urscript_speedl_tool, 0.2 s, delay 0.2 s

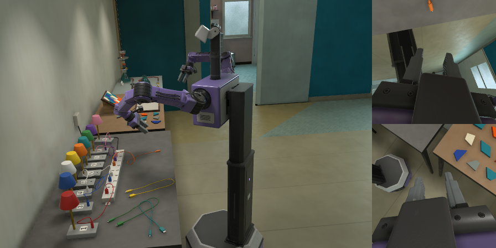R -60 604 2526, -45 77 -46, -76 -5 65, 40. L -285 747 1891, 59 74 33, -3 -39 92, 40. Base. Camera 1757, -2 36 93, 100 4 0

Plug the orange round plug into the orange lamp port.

speedl(in_tool([0.000, 0.000, 0.000, 0.00, 0.00, 0.00]), a=5) # right
rq_move(146) # right
speedl(in_tool([0.023, 0.015, 0.105, -0.01, -0.29, -0.66]), a=5) # left
rq_move(147) # left
set_base([0.000, 0.000, 0.00])
